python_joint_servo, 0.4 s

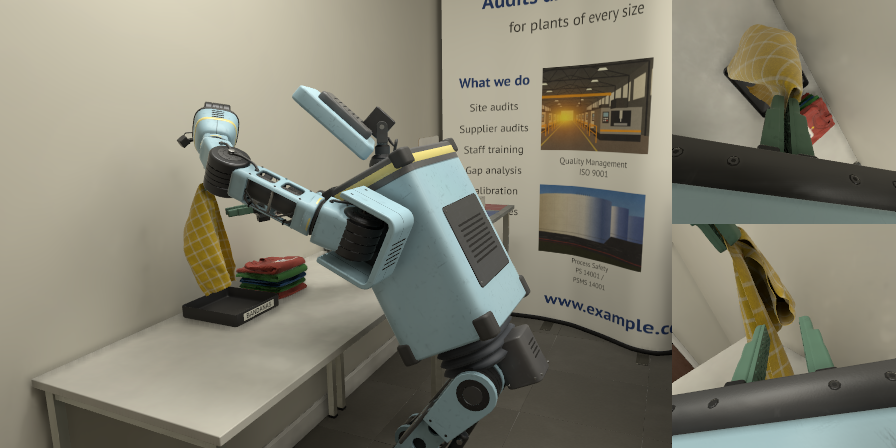R joints 88 26 -51 106 42 -37 22, 617 19 327, 64 76 -9, 77 -64 0, 32. L joints 142 16 -83 63 94 -96 93, 627 94 416, 33 -9 -94, 65 -70 30, 3. Torso joints 395. Base. Camera -530 1349 616, 50 -85 -19, -87 -50 -4
right.servo_j([1.528, 0.455, -0.894, 1.854, 0.739, -0.640, 0.386])
right.gripper.move(0.032)
left.servo_j([2.480, 0.281, -1.440, 1.102, 1.643, -1.679, 1.632])
left.gripper.move(0.003)
torso.move(0.395)
base.move(0.000, 0.000, 0.000)

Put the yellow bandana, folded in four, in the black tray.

right.servo_j([1.555, 0.418, -0.913, 1.786, 0.764, -0.614, 0.356])
left.gripper.move(0.004)
